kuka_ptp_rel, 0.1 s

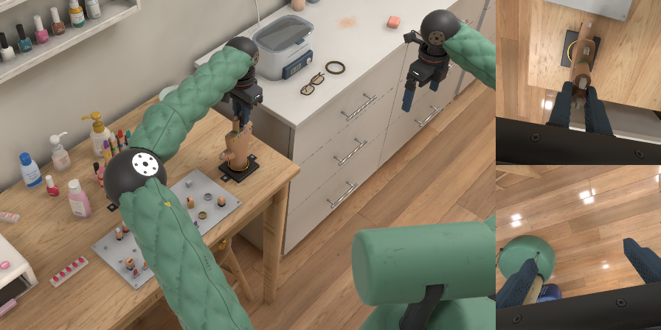R joints -66 83 95 120 102 -116 26, 463 -630 268, 0 0 -100, 0 -100 0, 110. L joints 112 -4 -106 71 117 -81 163, 782 -293 188, -1 -1 -100, 100 6 -1, 17. Torso joints 483. Base. Camera -106 528 1313, 49 -47 -74, -68 -73 1

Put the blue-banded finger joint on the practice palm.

R: PTP_REL {A1 -0.01, A2 0.03, A3 -0.01, A4 -0.05, A5 0.00, A6 0.00, A7 -0.01}
L: PTP_REL {A1 0.17, A2 -0.08, A3 -0.52, A4 0.09, A5 0.38, A6 0.43, A7 -0.10}
L: GRIP(0.0)
